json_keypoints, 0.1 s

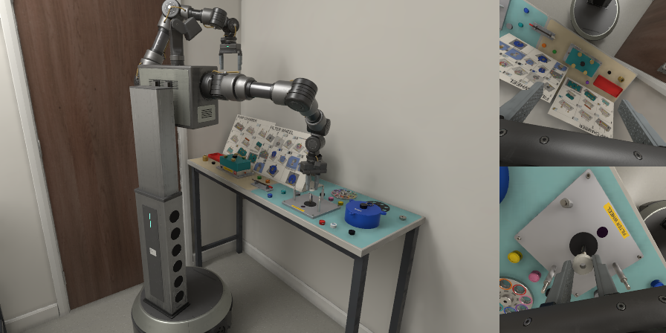R 244 -629 95, -1 0 -100, -74 68 1, 28. L 384 -50 606, 0 0 -100, 0 100 0, 110. Base. Camera -1069 -1198 639, 78 54 -30, 58 -82 1
{"right": {"points": [244.9, -629.4, 215.1, 262.2, -645.4, 95.0, 226.5, -612.6, 95.3]}, "left": {"points": [383.6, -50.1, 725.7, 383.6, 14.9, 605.7, 383.6, -115.1, 605.7]}, "base": [0.0, 0.0, 0.000]}

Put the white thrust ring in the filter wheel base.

{"right": {"points": [245.1, -629.7, 208.8, 258.7, -642.4, 88.7, 230.2, -616.3, 88.9]}, "left": {"points": [383.9, -49.7, 725.6, 383.8, 15.2, 605.6, 383.8, -114.8, 605.6]}}
